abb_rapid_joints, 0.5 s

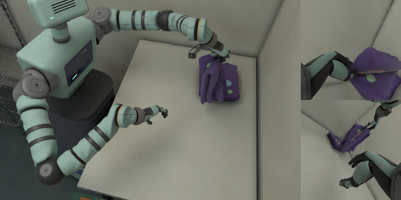R joints 61 55 -45 120 73 -58 40, 498 -48 150, 21 28 -94, 58 74 35, 49, tips 13 9 105, 18 70 105, 3 70 105. L joints 95 42 -45 73 93 -140 86, 638 224 312, -7 42 -91, -99 -16 0, 1, tips 14 -35 103, 19 -49 105, 3 -48 104. Torso joints 224. Base. Camera 732 -584 1018, -27 55 -79, 90 44 0
T_ROB_R: MoveAbsJ [61.1,54.8,-45.3,120.0,73.5,-58.4,39.9], vmax, fine, tool0;
T_ROB_R: g_MoveTo 48.9;
T_ROB_R: Set_thumb [12.9,8.7,104.9];
T_ROB_R: Set_index [18.0,70.2,105.4];
T_ROB_R: Set_middle [3.4,70.2,105.1];
T_ROB_L: MoveAbsJ [95.3,42.4,-45.5,73.1,92.7,-140.1,86.0], vmax, fine, tool0;
T_ROB_L: g_MoveTo 1.3;
T_ROB_L: Set_thumb [13.8,-34.5,103.2];
T_ROB_L: Set_index [18.6,-48.5,105.0];
T_ROB_L: Set_middle [3.3,-48.3,103.6];
Set_torso [223.6];
Set_base [0.0,0.0,0.0];

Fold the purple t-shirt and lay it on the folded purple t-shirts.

T_ROB_R: MoveAbsJ [61.1,54.8,-45.3,120.0,73.4,-58.5,40.0], vmax, fine, tool0;
T_ROB_R: g_MoveTo 49.1;
T_ROB_R: Set_thumb [13.2,9.2,104.9];
T_ROB_R: Set_index [18.0,69.6,105.4];
T_ROB_R: Set_middle [3.4,70.6,105.2];
T_ROB_L: MoveAbsJ [95.3,42.5,-45.4,73.1,92.7,-140.1,85.9], vmax, fine, tool0;
T_ROB_L: g_MoveTo 0.0;
T_ROB_L: Set_thumb [14.2,-45.2,98.5];
T_ROB_L: Set_index [17.4,-38.2,101.0];
T_ROB_L: Set_middle [3.4,-46.3,102.6];
Set_base [0.0,0.4,0.0];
